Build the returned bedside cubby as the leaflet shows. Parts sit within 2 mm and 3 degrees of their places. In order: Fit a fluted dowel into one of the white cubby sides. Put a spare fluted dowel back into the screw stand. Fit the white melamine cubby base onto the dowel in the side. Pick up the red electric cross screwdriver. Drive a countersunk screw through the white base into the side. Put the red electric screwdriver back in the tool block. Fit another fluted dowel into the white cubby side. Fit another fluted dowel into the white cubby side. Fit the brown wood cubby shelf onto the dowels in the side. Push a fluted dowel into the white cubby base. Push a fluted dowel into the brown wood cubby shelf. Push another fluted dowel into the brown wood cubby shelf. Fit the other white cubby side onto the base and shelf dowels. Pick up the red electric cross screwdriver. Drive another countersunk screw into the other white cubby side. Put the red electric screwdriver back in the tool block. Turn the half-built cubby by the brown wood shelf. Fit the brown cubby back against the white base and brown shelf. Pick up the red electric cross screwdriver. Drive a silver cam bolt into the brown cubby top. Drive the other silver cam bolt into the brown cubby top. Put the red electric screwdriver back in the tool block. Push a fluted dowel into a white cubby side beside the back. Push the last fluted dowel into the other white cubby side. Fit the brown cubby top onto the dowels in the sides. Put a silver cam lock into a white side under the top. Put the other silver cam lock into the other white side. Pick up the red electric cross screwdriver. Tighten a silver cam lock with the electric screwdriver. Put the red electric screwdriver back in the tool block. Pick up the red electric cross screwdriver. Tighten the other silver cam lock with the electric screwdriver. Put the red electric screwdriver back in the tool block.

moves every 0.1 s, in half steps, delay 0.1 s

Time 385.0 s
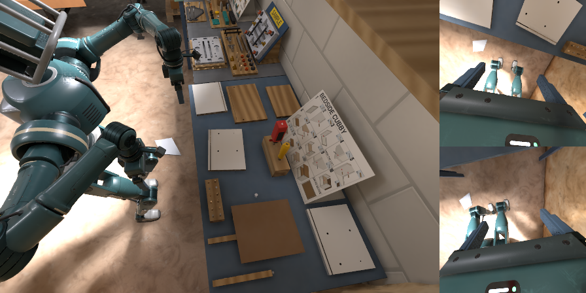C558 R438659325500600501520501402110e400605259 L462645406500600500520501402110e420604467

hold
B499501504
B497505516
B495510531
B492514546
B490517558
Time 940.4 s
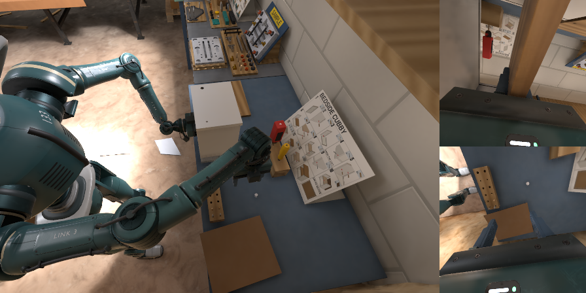C558 R523656316500600497598500520070e463603271 L496687401599500515485501599016e405635435

L502446499
L504438500
L504436499e495478509
L499448498e497478508
L500462500e497492503
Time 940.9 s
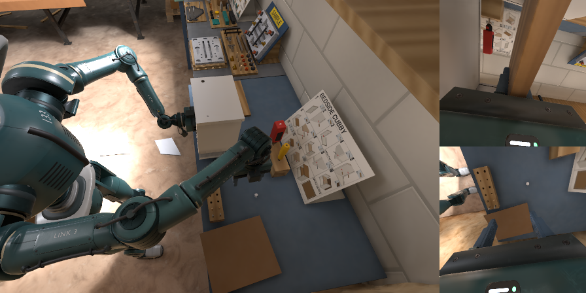C558 R523656316501600498598500521070e463603271 L496675401599502515485499599016e403628438

L500478500e498500501
Le502498499
L499486498
hold
hold
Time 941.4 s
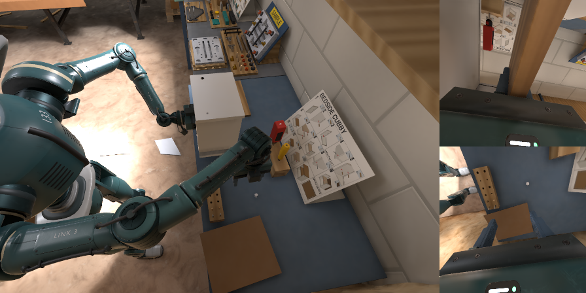C558 R523656316500600497598500521070e463603271 L496674401599502515485499599016e402627439

hold
hold
L499488498
L497486497
L497486497495500493500
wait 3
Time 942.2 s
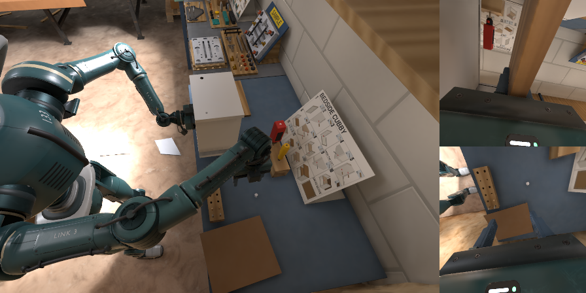C558 R523656316500600497598500520070e463603271 L496674401599501515485500599016e402627439

hold
L499488498495500493500
hold
L499486498498500494500
L500482494505500496500
L501474491512500497500
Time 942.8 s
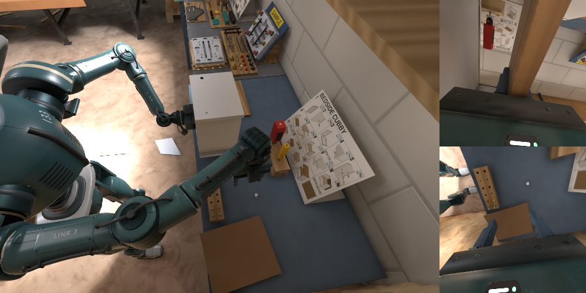C558 R523656316500600497598500520070e463603271 L496673401599501515485499599016e402627439

L501466487519500499500
L502460484525500499500
L504456483529500497500
L503456481531500496500
L503456481532500498500
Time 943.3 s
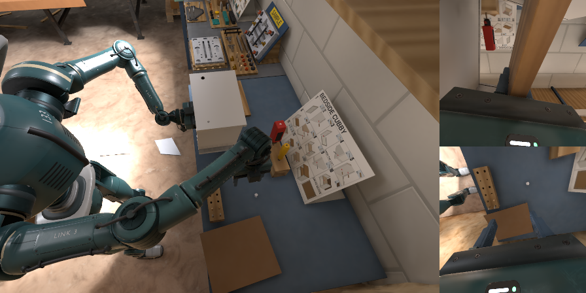C558 R523656316500600497598500520070e463603271 L497666398599501515486472595016e404623439

L503456481530500501500
L503454481530500499500e511476500
L503454481532502498500e514476497
L504460483532502498500
L503468486532500498500
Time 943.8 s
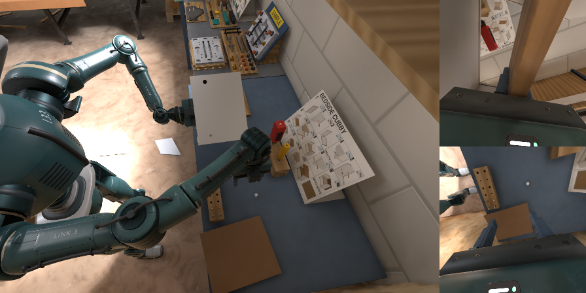C558 R523657316500600497598500520070e463603271 L498658393599501514489441580016e407618438

L502482488532500498500
L502500488532500498500
L501514491532500500500
L500522494533500502500
L500524496532500500500
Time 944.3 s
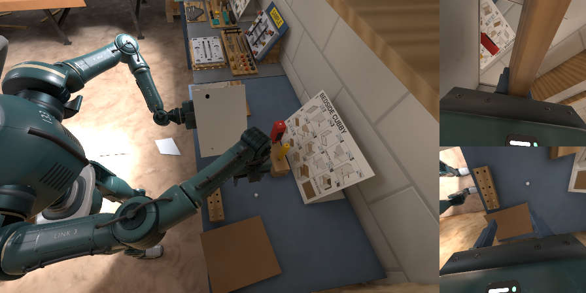C558 R523656316500600497598500521070e463603271 L499660390599500514492415552016e411618436

L498526494532500500500e513518489
L498526494533500502500e509520490
L500526494533500502500e509518490
L500526494532500500500e505524491
L499528492532500500500e503526492
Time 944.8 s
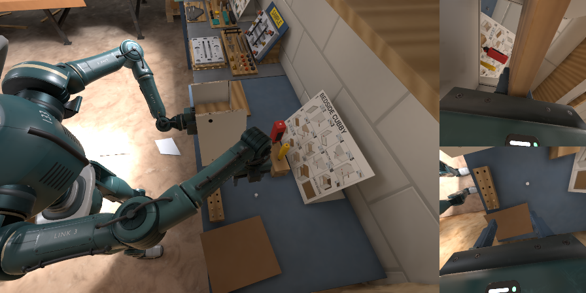C558 R523656316501600497598500521070e463603271 L499669389599500514496403525016e414623433

L499528496528500500500
L500528496521500498500
L499530496513500499500
L497526497506500500500
L497518499503500497500
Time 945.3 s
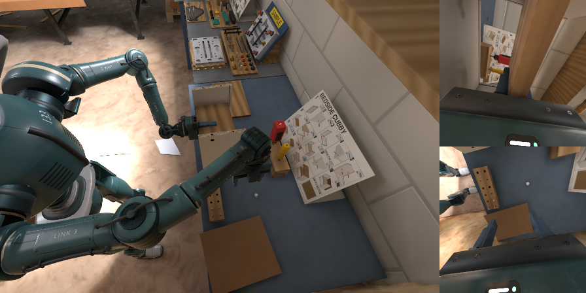C558 R523656316500600497598500520070e463603271 L499681389599501514500400504016e417629429

L499508498
L499498498
hold
hold
L497490499503500497500
L497490499505500496500
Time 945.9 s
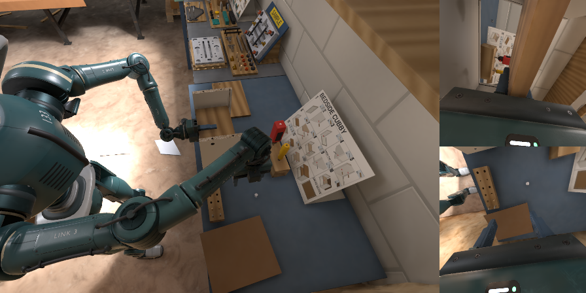C558 R523656316500600497598500520070e463603271 L499683389599501514500400503016e417630428

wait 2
L499490498
hold
L499492498502500495500
L499494498
L497498499503500497500
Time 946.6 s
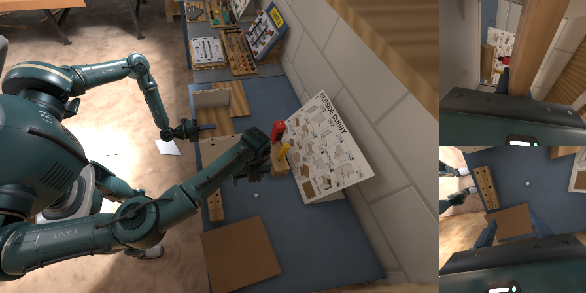C558 R523656316500600497598500520070e463603271 L499684389599500514499400502016e417631428

L497504499503500497500
L497510499505500496500
L499510498505500496500
L499506498
L499500498502500495500
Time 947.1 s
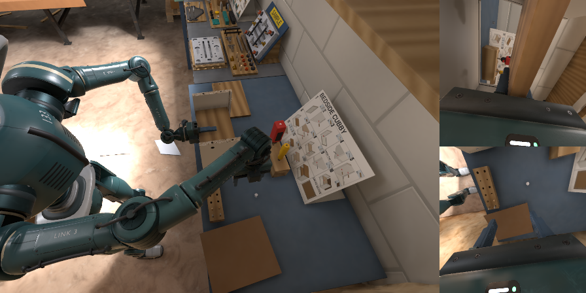C558 R523656316500600497598500521070e463603271 L499688388599500514500400500016e418633426

L497498499
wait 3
L497498499
L497500499
L497502499
hold
hold
L497508499506500498524
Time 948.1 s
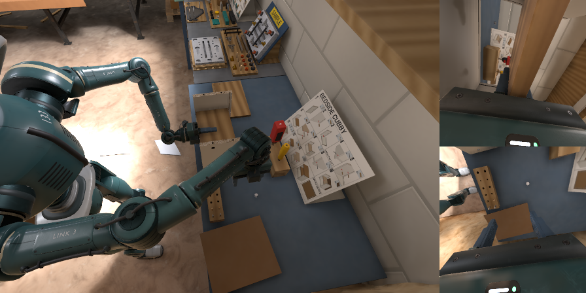C558 R523656316501600498598500521070e463603271 L499688389599500514500400501016e418634426

hold
hold
L498502501
hold
hold
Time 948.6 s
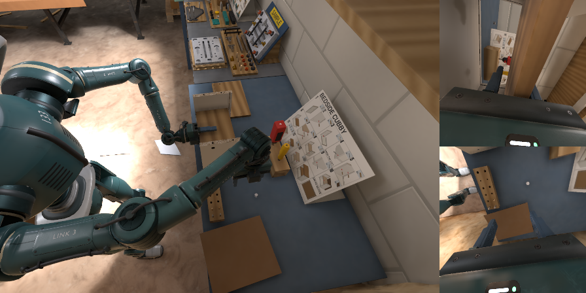C558 R523656316501600498598500520070e463603271 L499689388599499514499400498040e418634425

hold
hold
L488500498
L470500495e480506514
L448502493e467516520
L425502491e466512522
